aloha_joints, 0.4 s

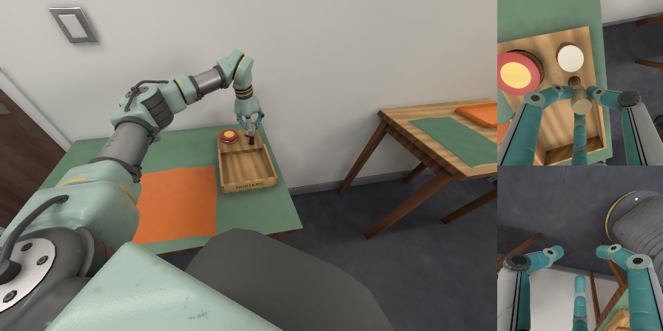R joints 116 79 -91 118 -128 141 58, 347 -421 215, 0 0 -100, -33 94 0, 54, tips 0 -35 146, 30 17 147, -30 17 147. L joints 87 38 -78 71 -128 105 -36, 635 266 102, 15 -12 -98, 80 -57 19, 21, tips 0 18 145, 15 -9 145, -17 -11 145. Torso joints 265. Base. Head 25 47. Camera 97 32 520, 62 28 -73, 42 -91 0
[1.513, 0.661, -1.364, 1.243, -2.237, 1.841, -0.635, 0.15, 0.000, 0.018, 0.145, 0.015, -0.009, 0.145, -0.017, -0.011, 0.145, 2.032, 1.380, -1.591, 2.053, -2.236, 2.455, 1.008, 0.38, 0.000, -0.035, 0.146, 0.030, 0.017, 0.147, -0.030, 0.017, 0.147, 0.265, 0.000, 0.000, 0.000, 0.430, 0.821]

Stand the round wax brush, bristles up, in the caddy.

[1.510, 0.659, -1.364, 1.238, -2.237, 1.837, -0.637, 0.16, 0.000, 0.020, 0.145, 0.016, -0.010, 0.145, -0.018, -0.012, 0.145, 2.032, 1.379, -1.591, 2.052, -2.236, 2.455, 1.008, 0.38, 0.000, -0.036, 0.146, 0.030, 0.017, 0.147, -0.030, 0.017, 0.147, 0.265, 0.000, 0.000, 0.000, 0.431, 0.821]
